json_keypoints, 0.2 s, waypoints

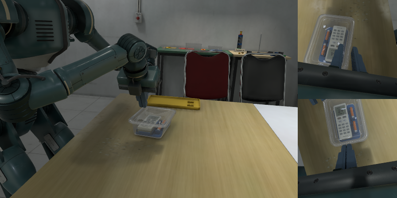R 457 -32 881, -1 53 -85, 100 3 1, 0. L 395 129 857, 15 -69 -71, -98 -3 -18, 20. Base. Camera 727 -808 1123, -30 92 -27, 95 32 4
{"right": {"points": [457.8, -95.5, 982.7, 446.5, -32.1, 880.9, 466.6, -31.5, 881.1]}, "left": {"points": [377.5, 211.8, 941.3, 375.6, 128.0, 853.1, 414.9, 129.2, 860.2]}, "base": [0.0, 0.0, 0.000]}

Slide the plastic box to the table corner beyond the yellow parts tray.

{"right": {"points": [458.8, -146.3, 988.8, 444.6, -83.1, 887.0, 469.6, -82.3, 887.1]}, "left": {"points": [377.9, 185.9, 928.7, 376.2, 102.0, 840.5, 415.6, 103.3, 847.7]}, "base": [0.0, -0.1, 0.000]}
